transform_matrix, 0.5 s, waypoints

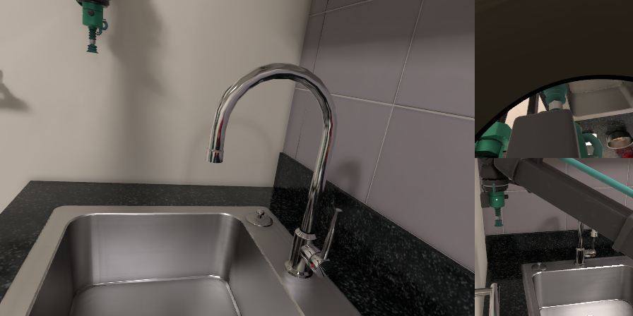R 719 -596 1245, 0 -1 -100, 0 -100 1, 40. Camera -46 -694 1243, 91 -33 -26, -30 -94 15
matrix: 1.000 -0.001 0.000 0.719 -0.001 -1.000 -0.006 -0.596 0.000 0.006 -1.000 1.245; gripper: 0.040

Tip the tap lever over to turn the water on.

matrix: 0.998 0.012 0.058 0.552 0.019 -0.993 -0.117 -0.661 0.056 0.118 -0.991 1.201
